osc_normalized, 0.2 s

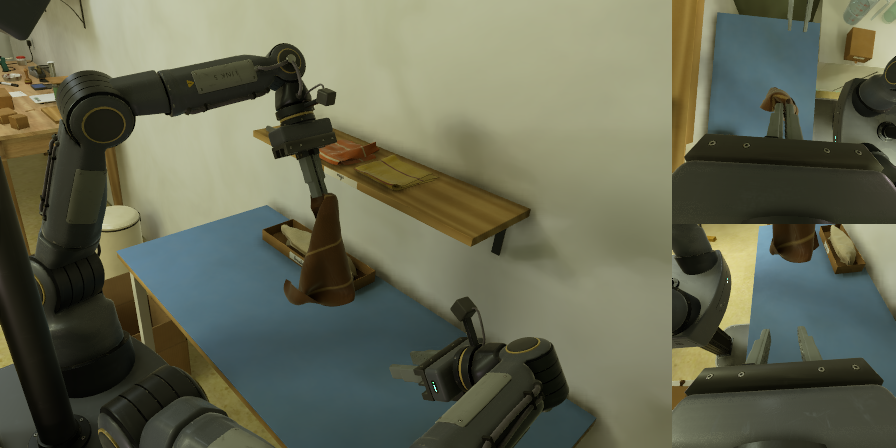R 420 -322 217, 0 82 -57, 100 0 0, 38. L 451 -47 410, 0 -50 -87, -100 0 0, 3. Base. Camera -75 -664 784, 60 64 -48, 75 -66 6

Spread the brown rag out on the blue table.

[0.000, 0.000, 0.000, 0.000, 0.000, 0.000, 0.30, 0.000, 0.000, 0.000, 0.000, 0.000, 0.000, 1.00, 0.000, 0.000, 0.000]
